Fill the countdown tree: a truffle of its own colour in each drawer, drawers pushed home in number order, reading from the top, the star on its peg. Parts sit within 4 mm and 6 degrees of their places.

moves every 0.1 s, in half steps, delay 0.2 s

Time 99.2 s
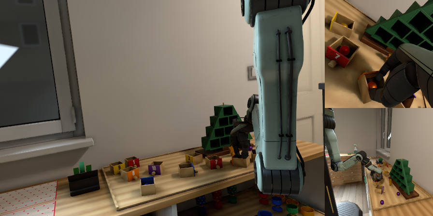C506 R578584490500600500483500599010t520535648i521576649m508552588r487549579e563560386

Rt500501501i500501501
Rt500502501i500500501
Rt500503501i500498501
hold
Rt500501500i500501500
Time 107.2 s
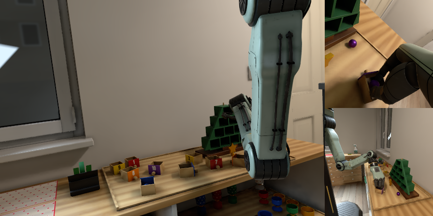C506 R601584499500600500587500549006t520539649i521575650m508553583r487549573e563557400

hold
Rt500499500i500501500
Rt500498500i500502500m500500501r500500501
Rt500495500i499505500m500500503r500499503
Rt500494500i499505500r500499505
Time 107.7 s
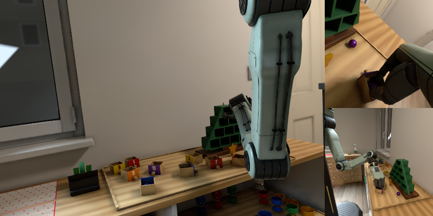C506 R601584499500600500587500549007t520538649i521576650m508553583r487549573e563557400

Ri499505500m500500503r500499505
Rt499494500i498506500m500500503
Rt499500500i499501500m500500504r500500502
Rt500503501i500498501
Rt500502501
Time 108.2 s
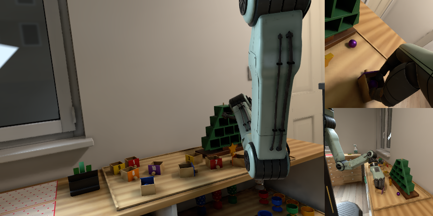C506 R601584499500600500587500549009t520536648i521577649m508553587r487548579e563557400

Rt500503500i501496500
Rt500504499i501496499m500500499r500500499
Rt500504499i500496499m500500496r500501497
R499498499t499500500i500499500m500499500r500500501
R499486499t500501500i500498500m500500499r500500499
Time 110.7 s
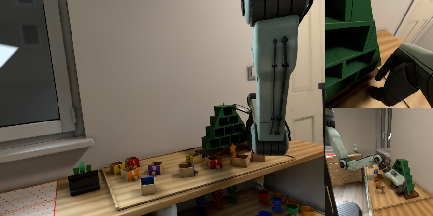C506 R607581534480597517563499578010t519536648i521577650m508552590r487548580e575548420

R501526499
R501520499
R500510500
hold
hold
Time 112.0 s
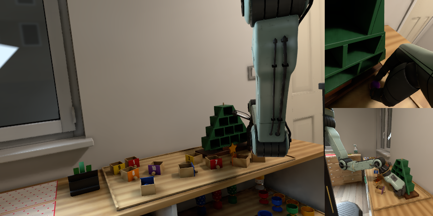C506 R607588534480597516563500578009t519536648i521576650m508552590r487548580e575548418

R500498500t500502499i500497499m500500498r500500499
R500490500m500500496r500500497
R499478499r500500496
R492468490501496501500t500502500m500500496
R485462478503492503500i500499500m500500497r500501497
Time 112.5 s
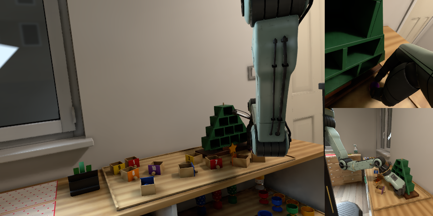C506 R607586534480597516563500578005t520538648i521572649m508553587r487548578e575548419

R471462457503488506500t500497501i500502501m500500504r500500504
R476476464t500500501i500499501
R491494486501496501500t500503501i500497501
Ri500495500
Rt500505500i501494500
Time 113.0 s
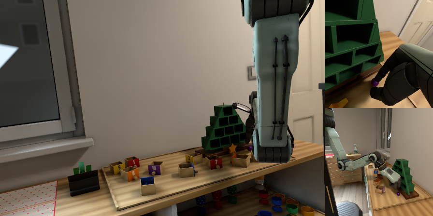C506 R602578527477596517558499582005t520538649i521572650m508552589r487548579e573551413

R500500500t500505500i501494500
Rt500505500i501494500
Rt500505500
Rt500505500
Rt500504499i500496499r500500499
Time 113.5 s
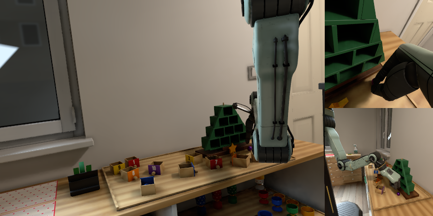C506 R602578527476596517557499582000t520546649i522564651m508553589r487548580e574551413

Rt500504499m500500498r500500497
Ri500498500r500500498
Rt500505499i501496499m500500497r500500498
Rm500500497r500501498
Rt500504499i500497499
Rt500503499i500498499m500499500r500500499
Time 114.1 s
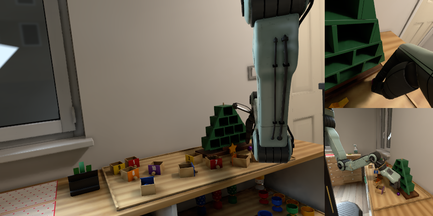C506 R602578527476596517557499582000t520547649i523562650m508553587r487549577e574551413

Rm500500502r500499501
Rt500502499i501500500r500499502
Ri500502501m500500502r500500503
Rm500500502r500500502
Rt500505498i500499499
Rt500506498i500495498m500500498r500500498
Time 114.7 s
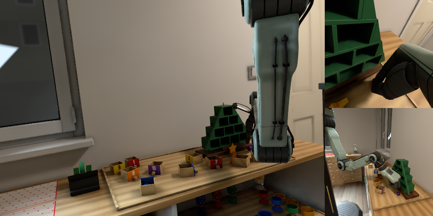C506 R602578528476596517557499582000t519546649i523563651m508552588r487549578e574551413

R500492500m500500496r500500497
R500478500r500500496
R498462490494504495500m500500497r500501497
R494450473482510487500i501496499m500500498
R491444462469512480500m500500498r500501499
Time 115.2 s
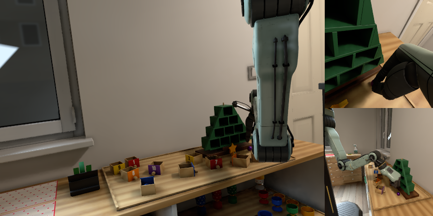C506 R602575527477596517558500582000t519548648i522563650m508552585r487549575e574551414

R492442455461510475500r500500499
R495446458456506474500
R496456466458502475500
R495466476467498480500t501504499
R496472480477498487500
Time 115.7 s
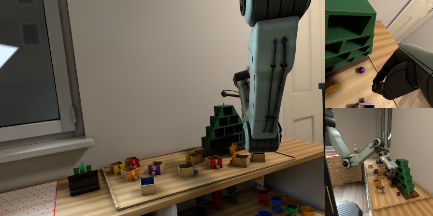C506 R601561516498599488565510575000t519548648i523563651m508552583r487549573e571546424

R497480486485498492500
hold
hold
Rt500503499i501497499
hold
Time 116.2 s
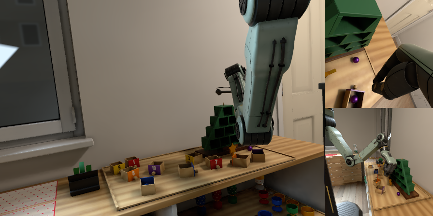C506 R601556511507596473565516574000t519548648i523563651m508552583r487549573e568542431

R500496506501500501500t500501499i500499500
R501492514503502503500t500493500i499507501m500500503r500500503
R503502530510502507500t500485500i498515500m500500506r500499505
R506524546522502512500t500483500i498517499m500500506r500499506
R513552555531500517500t500488500
R522576556539498522500t500495500i499507499
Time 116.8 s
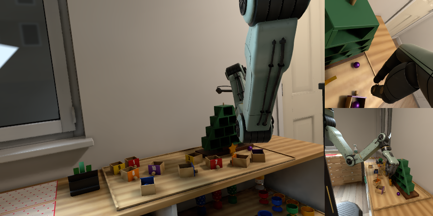C506 R601556517503598479565514574004t519539648i522572652m508552587r487549577e569541432

R528582552541498524500i499502500
R526574545535500521500
R519560536528500517500
R510544522520500510500t500501500
R505526510513500506500
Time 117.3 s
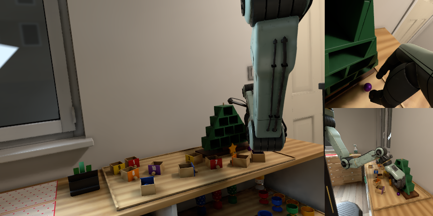C506 R606575532484598509563504578017t519531648i520582650m508552589r487548580e574546424

R501512501
hold
hold
hold
R500510500
R500522500
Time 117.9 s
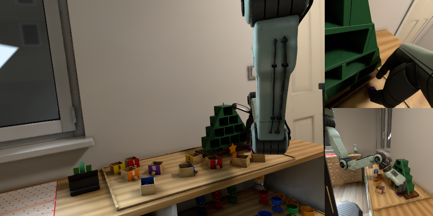C506 R607580535479597516563500578016t519532648i520582650m508552589r487548580e575547420

R501528499
R500530500501500499500
R500526500
R499518499
R500510497
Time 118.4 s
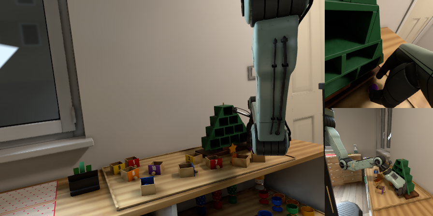C506 R607586535480597516563500578016t519532648i520582650m508552589r487548580e575548419

hold
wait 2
Rt500502500i500497500
Rt500504500i500495500
hold
Rt500503500i501495500
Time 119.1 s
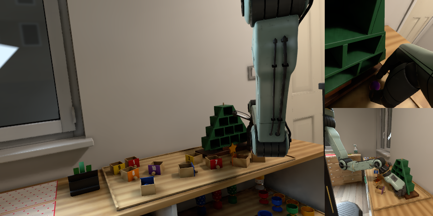C506 R607588534480597517563500578016t519532648i520581650m508552589r487548580e575548418

Rt500503500i501495500
Rt500503500i501495500
Rt500499500i500499499
Rt500502499i500496498m500500499r500500499
R500494500i500496499m500500497r500500497
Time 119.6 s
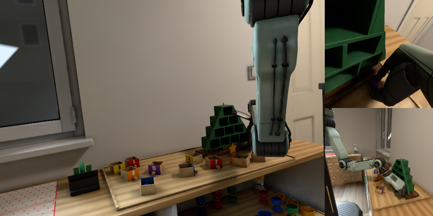C506 R607588534480597517563500578008t519536649i521575651m508552589r487548580e575548418

R500484500t500504499m500500496r500500496
R497470497m500500496
R491460486497498500500m500500496r500501497
R477454469497494500500t501504500i501497499
R459452450497490500500r500501498
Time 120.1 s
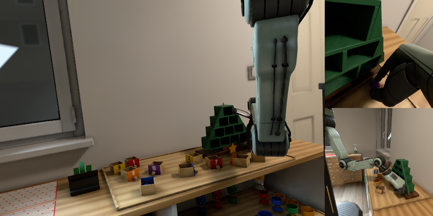C506 R607585534480597517563499578008t519536648i521573650m508553585r487548576e575548419

R439452436494484500500
R420458430493480502500
R408466432494480503500
R401474437496478502500
R394484444496476502500
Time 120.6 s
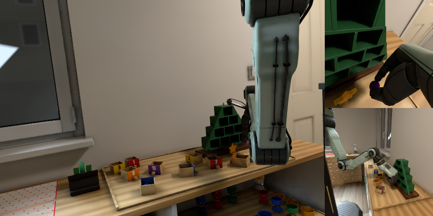C506 R593572520479597511554502584007t520537649i522573650m508553583r487550574e570552411

R387492452496474504500
R385496460497474503500
R384500467497474503500
R380506472497474503500
R379508479500472503500
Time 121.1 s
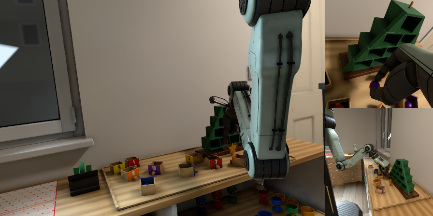C506 R564567505477597505535504594007t520537649i522573650m508553583r487550574e562557400

R379512482500472503500
R379512485502472504500
R378514489502472504500
R378514492502472504500
R378514492502472504500
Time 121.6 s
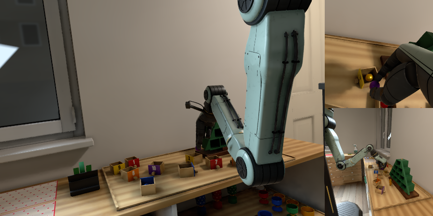C506 R531570499475597498510504599007t520537649i522573650m508553583r487550574e556558396

R378514494503470503500
R386514494504470501500
R401514493504472501500
R423512495503476503500
R450512498503482503500
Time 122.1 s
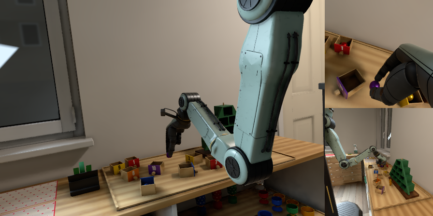C506 R499574496476597494483502598007t520537649i522573650m508553583r487550574e549557399

R473508500503488503500
R490504499
hold
R500500500
hold
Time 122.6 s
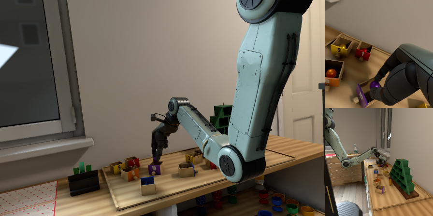C506 R486576496476597492468500595007t520537649i522573650m508553583r487550574e546556401

R499506501
R500516503
R501524501
R500526500
R500524500
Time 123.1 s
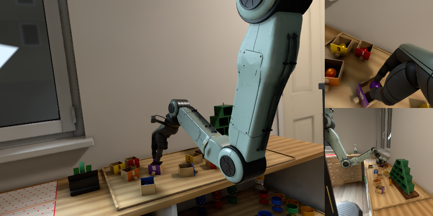C506 R486578496476597492469500595007t520537649i522573650m508553583r487550574e547556400

R500522500
R500514500
hold
hold
hold
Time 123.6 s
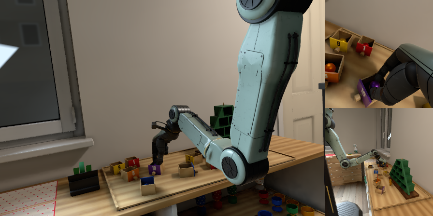C506 R486584496475597492469500595007t520537649i522573650m508553583r487550574e547556399

Rt501502500i500498500
Rt500501500i500499500
Rt500499500i500501500
hold
Rt500499500i500501500
Rt500498500i500503500m500500501r500500501
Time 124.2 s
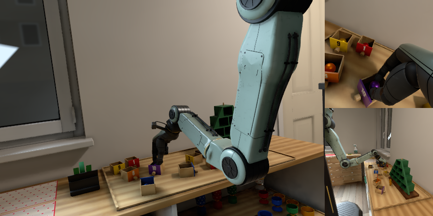C506 R486584496475597492469500595008t520536649i522574650m508553583r487550574e547557399

Rt500496500i499506500m500500503r500499503
Rr500499505
Rt499496500i498506500m500500503
Ri498506500m500500503r500500503
Rt499495500i498507500
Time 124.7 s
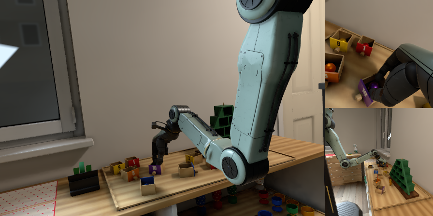C506 R486584496475597492469500595010t520535649i521576650m508553585r487549577e547556399

Rt499494501m499500503
Rt499493501i498507501
Rt499492501i498508502
Rt499492501
Rt499491501i498509502
Rt499490501
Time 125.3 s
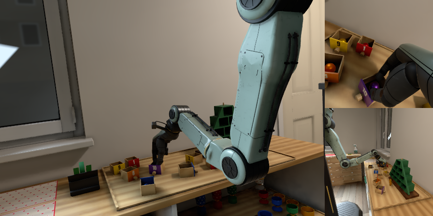C506 R486584496475597492469500595011t520535648i521578649m508552589r487549579e547556399

Rt499489501i498510501
hold
Rt499488502i498511501
hold
Rt500487502i498512502
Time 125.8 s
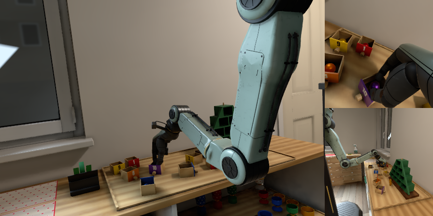C506 R486584496475597492469500595011t520535648i521578649m508552590r487549579e547556399

Ri498513502
Rt499486502
Rt500498501i500502501
Rt500501501i500498501
Rt500502501i500497501
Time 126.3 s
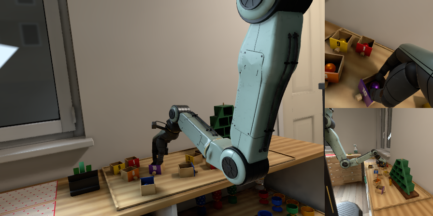C506 R486583496475597492469500595011t520535648i521578650m508552590r487549579e547556399

Rt499504500i500496500
Rt500502500i501496499
Rt500504499i501494498m500500497r500500498
R500492500m501500496r500500496
R500478500499500501500t500499500i499502500m500500501r500500501
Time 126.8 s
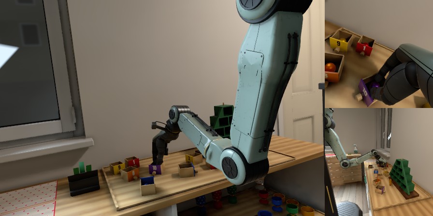C506 R486584496475597492469500595006t519538649i521573650m508552590r487549579e547557399

R494466503t500502500i499500500m500500501r500500501
R488460510501496499500m500500499r500500499
R471464525501492499500i500498500m500500496r500500497
R450474546501486499500m500500496r500500496
R434482561497482503500t500498501i500503501m500500503r500500503
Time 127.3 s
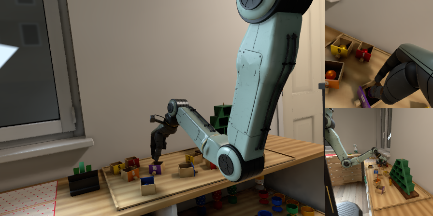C506 R484576498476597492467499594001t520541648i521570649m508553587r487549577e546555402

R423486567492480515500m500499504
R423490567490484520500
R428494564491494519500m500500502
R439500555495502514500m500501501
R455508538498506511500
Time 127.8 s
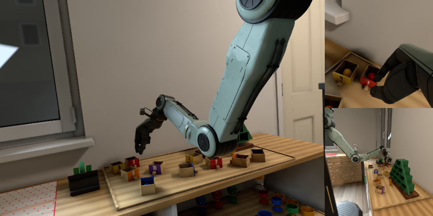C506 R465572514469593482453501588004t520539649i522573650m508552589r487549579e536545423

R473510521
R489508509
R500502503501502501500
hold
hold
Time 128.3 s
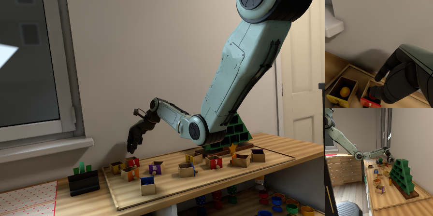C506 R456574522462591480455501589004t520539649i522573650m508553590r487549579e531537431

Rt500498500i499502500
Rt500495500i499505500
Rt500492500i499509500
Rt500490500i499511500
Rt500489500i499511500
Rt500488500i499511500
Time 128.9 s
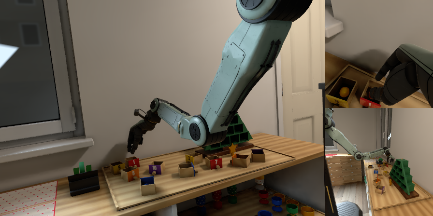C506 R456574522462590481455500589011t520535649i521577650m508553590r487549579e531538431

Rt500488500i499511500
Rt500488500i500511500
Rt500489500i500511500
Rt500491500i500509500
Ri500505500
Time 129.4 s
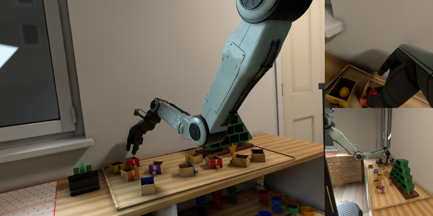C506 R456574522462590481455500589038t519517649i519595650m508553590r487549579e531538431

hold
hold
hold
R499508499
R499518499
R500530500
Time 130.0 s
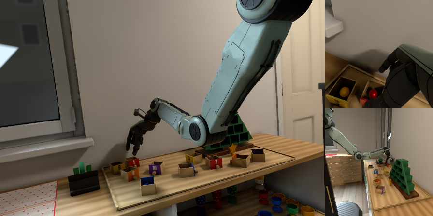C506 R456574522462590481455500589051t519508649i520603650m508553590r487549579e531538431

R500538500
R500536500
R500526500
R500518500
R501516499
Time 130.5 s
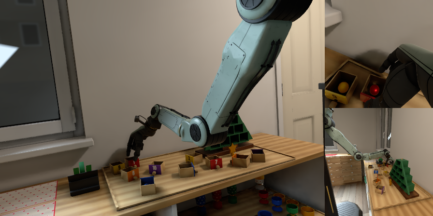C506 R456582522462590481455500589051t519508649i520603650m508553590r487549579e532538430

hold
R500502500
hold
hold
Ri500499500
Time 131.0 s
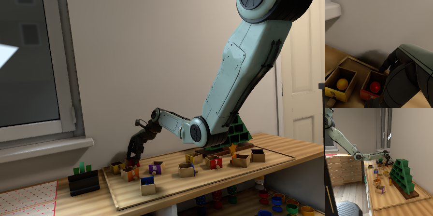C506 R456585522462590481455500589051t519508649i520603650m508553590r487549579e532539430

Rt500503500i500496500
hold
Ri500496500
Rt500503500i500496500
Ri500496500
Rt500503500i500495500
Rt500503500i500495500
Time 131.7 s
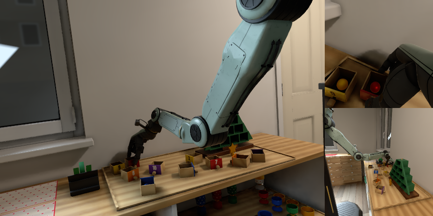C506 R456585522462590481455500589044t519512649i520598650m508553590r487549579e532539430

Rt500503500i500495500
Rt500504500i500495500
Rt500500499i500499500
Rt501514498i502486497m500500498r500500499
Rt502529495i503472493m500499496r500500496
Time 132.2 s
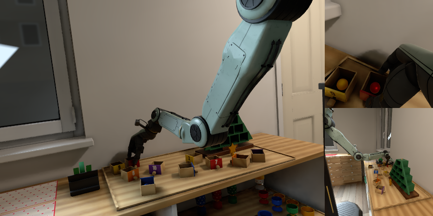C506 R456585522462590481455500589038t519515649i520592650m508553590r487549579e532539430

Rt503540491i505462489
R500498500m500500496r500500496
R500490500t504541490i507462488m500500496r500500497
R501478499m500500496r500500497
R510466501500496500500i506461488m500500496r500500497
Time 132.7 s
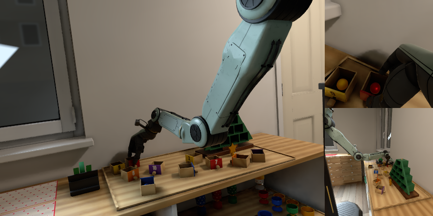C506 R456585522462590481455500589035t519517649i519590650m508552585r487549575e532539430

R524462503500490500500m500500496r500501497
R548468506500482500500
R570482509499476499500m500500496r500501497
R574502513500478500500
R564522515500484500500
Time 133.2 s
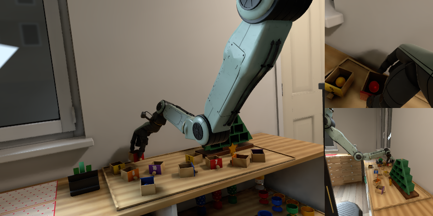C506 R464577522464591478447500585035t519517649i523590650m508552579r487550571e534538432

R539534508t506541490m500502499r499502498
R514534502
R503528500
R500516500
R500508500
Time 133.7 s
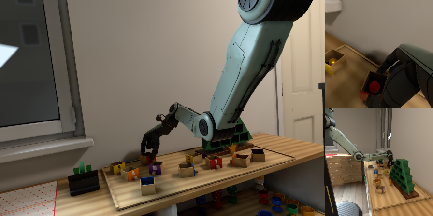C506 R475583525467591474439500579036t520517649i523590650m508554576r486552567e540537436

hold
hold
hold
Rt503521497i500480496
Rt499500500i500499500
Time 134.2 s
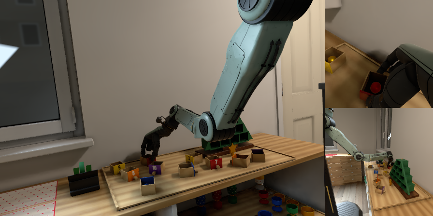C506 R475585525467591474439500579036t520517649i523590650m508554576r486552567e540537436

Rt500499500i501500500
Ri501501500
Rt500501500
Rt500499500i500501500
Rt500496500i500504500m500500501r500500501
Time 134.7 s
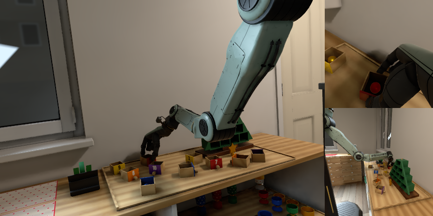C506 R475585525467591474439500579040t519514649i523592650m508554576r486552567e540537436

Rt500493500i498509500m500499506r500498505
Rt500493500i498511500m500498509r500499506
Rt500497500i498507500m500498509r500499506
Ri498503500m500500507r501499506
Rr501499505
